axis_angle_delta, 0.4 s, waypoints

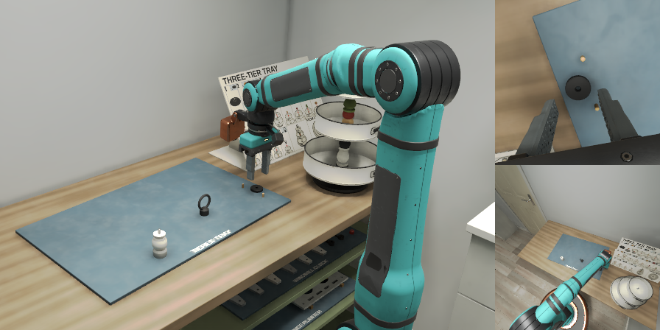R 535 252 816, 0 0 -100, -71 71 0, 47. Camera -835 310 1497, 90 -2 -43, 0 -100 4

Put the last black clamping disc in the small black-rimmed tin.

position: -0.1 0.1 -4.3; rotation: 0.43 0.89 -0.14 0.1
